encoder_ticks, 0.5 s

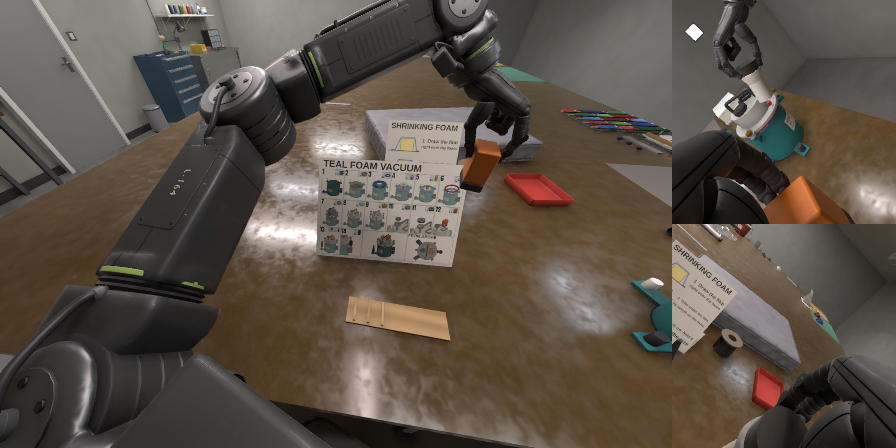R joints 122 71 -89 99 89 -69 19, 544 -345 422, 26 5 -96, 94 19 26, 35, tips 11 13 104, 19 61 105, 4 62 105, -9 36 47, -18 35 42. L joints 112 18 -85 64 129 -75 -35, 546 -21 404, 0 -8 -100, -8 99 -8, 28, tips 11 -18 104, 17 -58 105, 3 -58 105, -9 -36 47, -18 -35 43. Torso joints 753. Base. Head 28 43. Camera 128 36 569, 65 34 -68, 46 -89 0
3439,2859,1030,3169,3066,1263,2260,35,11,13,104,19,61,105,4,62,105,-9,36,47,-18,35,42,3323,2257,1083,2775,3512,1189,1649,28,11,-18,104,17,-58,105,3,-58,105,-9,-36,47,-18,-35,43,753,0,0,2048,2361,2537

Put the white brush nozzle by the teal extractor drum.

3438,2860,1030,3168,3066,1264,2258,21,15,51,90,17,40,98,4,42,96,-9,36,47,-18,34,43,3324,2254,1083,2772,3512,1188,1649,13,16,-57,86,17,-37,98,4,-39,97,-9,-35,47,-18,-35,43,753,5,-46,2030,2360,2537
